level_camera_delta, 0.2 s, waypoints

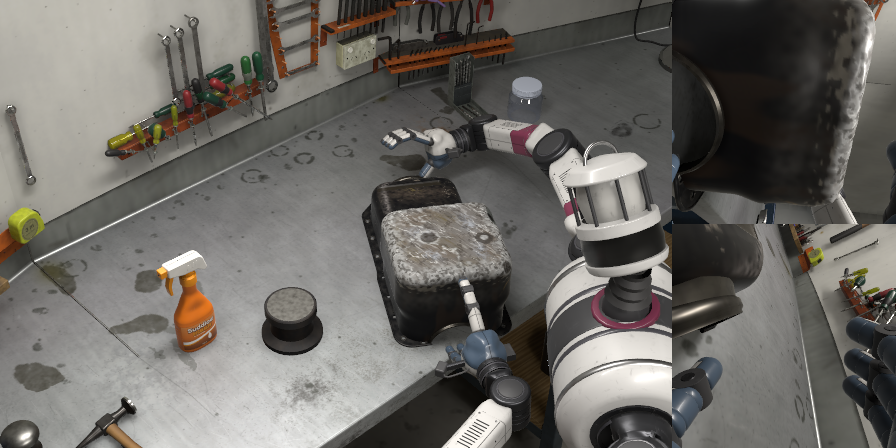R 109 1360 1861, -93 11 -36, -22 -93 29, 86, tips 0 -54 145, 23 50 147, 0 50 147, -23 50 147. L 210 1332 1326, -25 6 97, -2 -100 6, 126, tips 0 82 141, 23 -82 141, 0 -82 141, -23 -82 141. Camera 1434, -1 64 77, 100 2 0

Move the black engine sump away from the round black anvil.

R500501499500499500496t500502500i500500500m500500500r500500500 L500501500500500500500t500504498i500499500m500499500r500499500
